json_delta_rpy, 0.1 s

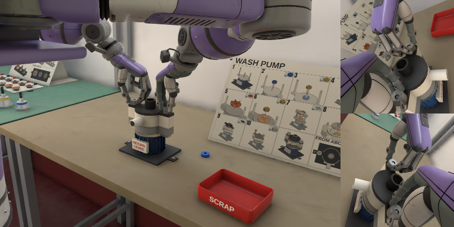R 467 -60 156, 0 0 -100, 40 91 0, 16, tips 16 31 124, 24 60 125, 6 63 125, -10 42 56. L 466 64 155, -1 0 -100, -57 82 0, 17, tips 15 -32 124, 24 -63 125, 6 -65 125, -10 -42 56. Base. Camera -167 -525 416, 77 55 -33, 59 -81 3

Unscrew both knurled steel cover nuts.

{"right": {"position": {"x": 0.2, "y": 0.0, "z": -0.4}, "rotation": {"roll": 0.0, "pitch": 0.1, "yaw": 8.4}, "grip": 0.01}, "left": {"rotation": {"roll": 0.1, "pitch": 0.0, "yaw": 8.0}, "grip": 0.02}}
